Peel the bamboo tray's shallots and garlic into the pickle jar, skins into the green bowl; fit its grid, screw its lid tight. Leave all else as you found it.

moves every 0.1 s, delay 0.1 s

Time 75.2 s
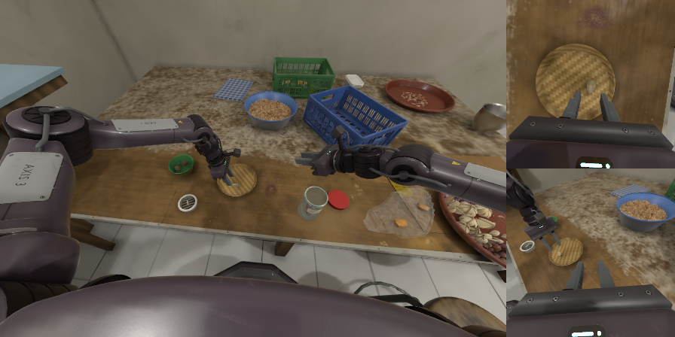C553 R541612352442558558571500571026e629548257 L476654355527596497490500400036e411551309 E505552

L504514499500504500500
L505516499500504500500
L505515499
L503513499
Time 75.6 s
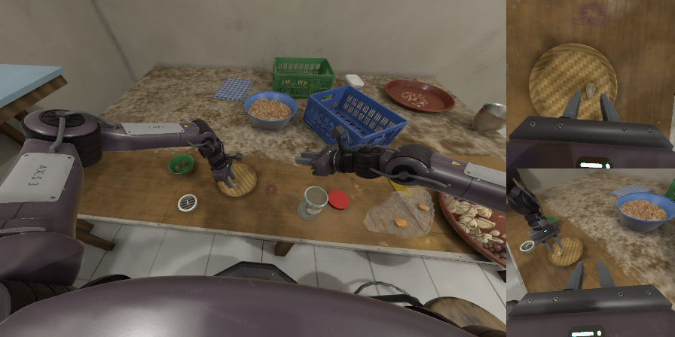C553 R541612352442558558571500571026e629548257 L478659355527596496486500401036e415554310 E505552

R499499499 L502509499
L502506500
hold
hold
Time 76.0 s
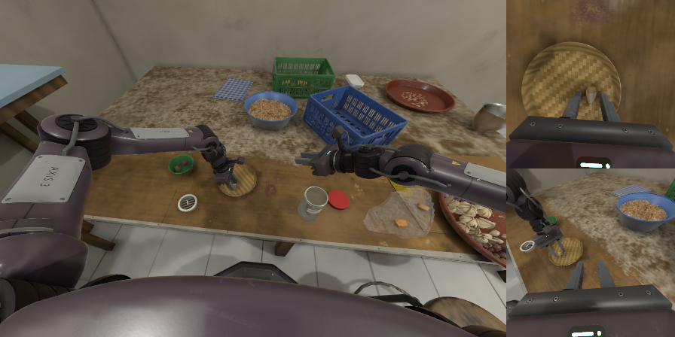C553 R541612352442558558571500571026e629548257 L480664355527596496485500401036e417557311 E505552

hold
L499499499500500500495
hold
hold
hold
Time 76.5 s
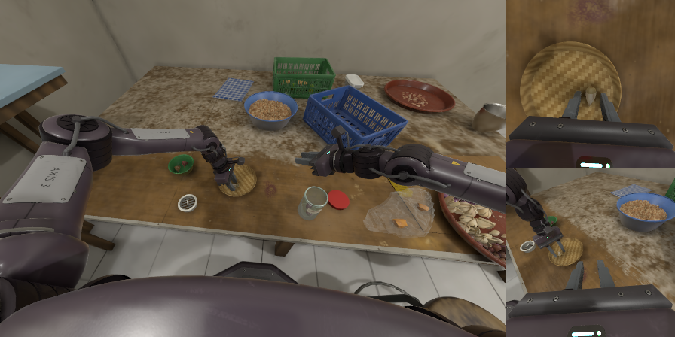C553 R541612352442558558571500571026e629548257 L479664355527596496485500401031e417557311 E505552

L500500500501500500495
hold
L500499499500500500495
hold
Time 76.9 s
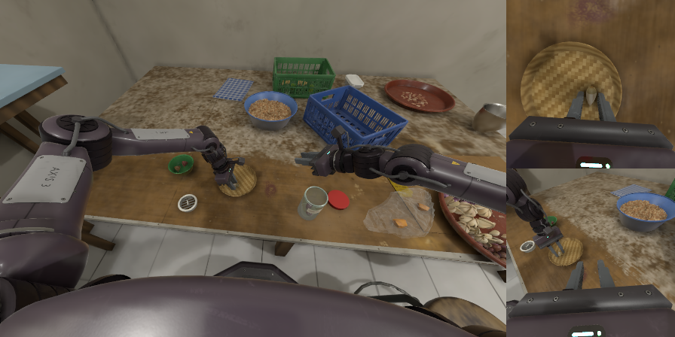C553 R541612352442558558571500571026e629548257 L479664355527596496485500401021e417557311 E505552

L500499499500500500495
hold
L500499499500500499495
hold
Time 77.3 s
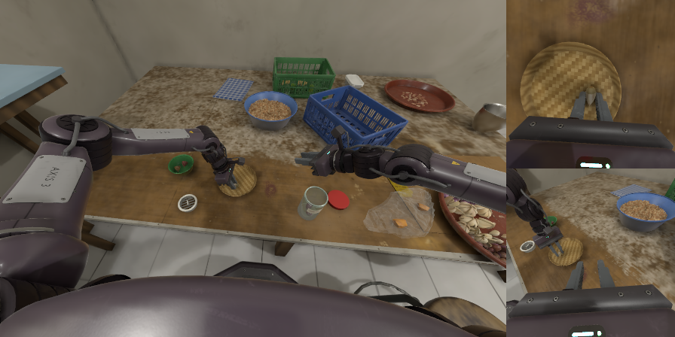C553 R541612352442558558571500571026e629548257 L480664355527596496485500401018e416557311 E505552

L499500500500500500495
hold
hold
hold
R494501500501498499500
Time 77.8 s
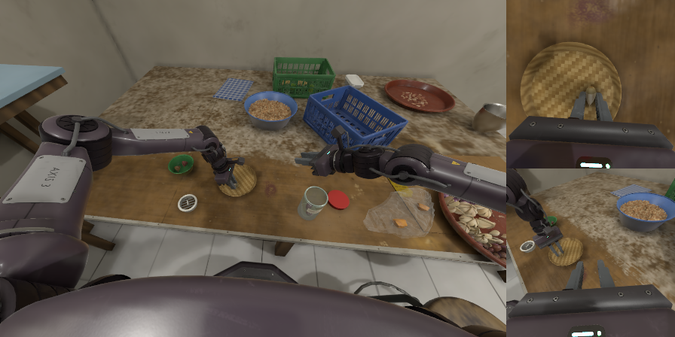C553 R541612352442558558571500571026e629548257 L479664355527596496485500401018e417557311 E505552

R483503499503495498500
R470505499505492496500
R458507499507489494500
R452509500509487493500e480499539 L500497499
